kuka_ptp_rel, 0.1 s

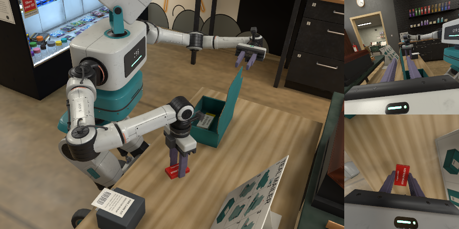R joints 83 62 -76 109 -91 98 -3, 432 -308 94, 0 -1 -100, 76 -65 1, 44. L joints 64 40 -41 50 146 -97 100, 549 201 272, -10 -100 0, -100 10 0, 36. Torso joints 231. Base. Camera 647 -1099 939, -24 77 -60, 95 32 4

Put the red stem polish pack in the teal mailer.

R: PTP_REL {A1 2.47, A2 -3.66, A3 -1.70, A4 0.40, A5 1.42, A6 0.11, A7 -3.62}
R: GRIP(34.0)
L: PTP_REL {A1 0.50, A2 0.00, A3 0.01, A4 0.00, A5 0.04, A6 0.01, A7 0.55}
SET_torso({t1 -5.0})
